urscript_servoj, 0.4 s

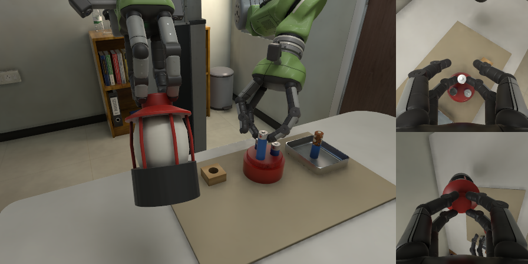R joints 6 6 37 84 37 -117 -144, 636 -264 238, 53 -10 -85, -85 3 -53, 10, tips 20 -12 144, 18 14 145, -18 14 145, -18 -16 145. L joints -17 11 24 70 49 -88 77, 612 -66 119, 35 -51 -79, -83 -56 0, 39, tips 18 28 147, 18 -28 147, -18 -14 145, -18 15 145. Torso joints 753. Base. Camera 966 -344 372, -80 34 -50, 40 92 -2
servoj([0.0983, 0.1054, 0.6522, 1.4685, 0.6408, -2.0423, -2.5145]) # right
rq_move(234) # right
set_thumb([0.020, -0.012, 0.144]) # right
set_index([0.018, 0.014, 0.145]) # right
set_middle([-0.018, 0.014, 0.145]) # right
set_ring([-0.018, -0.016, 0.145]) # right
servoj([-0.2978, 0.1893, 0.4177, 1.2156, 0.8587, -1.5367, 1.3401]) # left
rq_move(176) # left
set_thumb([0.018, 0.028, 0.147]) # left
set_index([0.018, -0.028, 0.147]) # left
set_middle([-0.018, -0.014, 0.145]) # left
set_ring([-0.018, 0.015, 0.145]) # left
set_torso([0.753])
set_base([0.000, 0.000, 0.0000])

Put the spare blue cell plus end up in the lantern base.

servoj([0.0980, 0.1044, 0.6525, 1.4703, 0.6399, -2.0417, -2.5148]) # right
rq_move(255) # right
set_thumb([0.018, 0.008, 0.134]) # right
set_index([0.018, -0.019, 0.125]) # right
set_middle([-0.018, -0.019, 0.125]) # right
set_ring([-0.018, 0.020, 0.124]) # right
servoj([-0.2975, 0.1901, 0.4071, 1.2075, 0.8527, -1.5151, 1.3245]) # left
set_middle([-0.018, -0.002, 0.141]) # left
set_ring([-0.018, 0.002, 0.140]) # left
set_base([0.000, 0.000, -0.0002])
